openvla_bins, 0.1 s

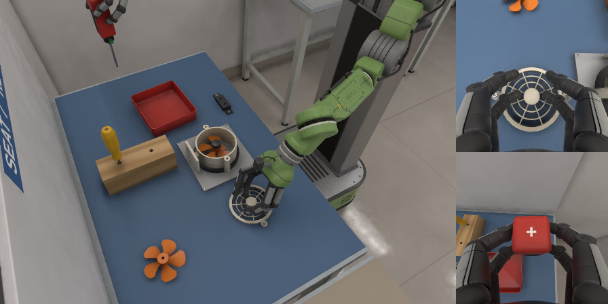R -334 -365 854, -60 74 32, -55 -66 51, 35, tips 18 -26 146, 18 25 146, -18 25 146, -18 -26 146. L 48 119 813, -57 71 41, -47 -69 54, 38, tips 18 27 146, 18 -27 146, -18 -25 146, -18 25 146. Base. Camera 747, 1 -62 -79

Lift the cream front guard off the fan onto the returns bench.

128 128 128 128 128 128 41 128 128 128 128 128 128 128 128 128 128 128 128 127 122 124 120 140 133 78 128 128 128 128 128 128 128 128 128 128 128 128 128 128 128
